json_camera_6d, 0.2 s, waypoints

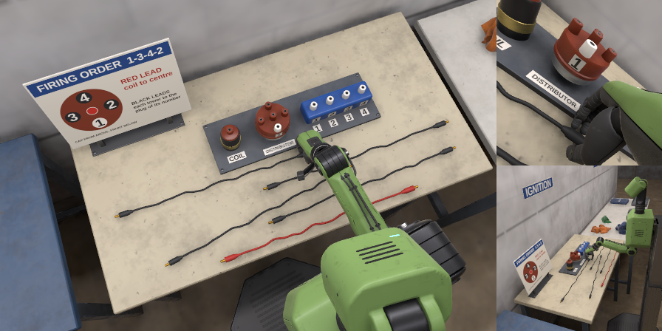R 174 -35 1297, 6 32 95, -33 -89 32, 23, tips 15 28 124, 23 65 125, 6 66 125, -10 40 66. Base. Camera 1242, 0 -32 -95
{"arm": {"position": [0.174, -0.035, 1.297], "rotation": [-0.940, 0.336, -0.053, -0.334, -0.886, 0.322], "gripper": 0.023, "thumb": [0.015, 0.028, 0.124], "index": [0.023, 0.065, 0.125], "middle": [0.006, 0.066, 0.125], "ring": [-0.010, 0.040, 0.066]}, "base": [0.000, 0.000, 0.000]}

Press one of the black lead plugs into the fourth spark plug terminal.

{"arm": {"position": [0.174, -0.033, 1.304], "rotation": [-0.941, 0.335, -0.050, -0.333, -0.887, 0.321], "gripper": 0.023, "thumb": [0.015, 0.028, 0.124], "index": [0.023, 0.066, 0.125], "middle": [0.006, 0.066, 0.125], "ring": [-0.010, 0.040, 0.066]}, "base": [0.000, 0.000, 0.000]}
